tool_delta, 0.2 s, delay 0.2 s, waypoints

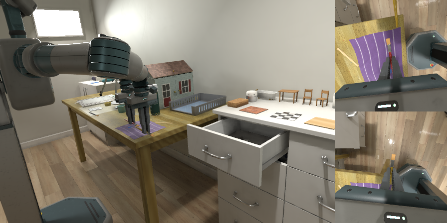R -130 337 904, 0 100 0, -81 0 -59, 8. L -229 348 1093, 0 100 0, -80 0 -60, 8. Base. Camera 484, -2 27 96, 100 9 0

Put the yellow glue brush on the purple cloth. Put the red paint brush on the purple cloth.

R500500500500500500492 L500500530500500500492 B500501500
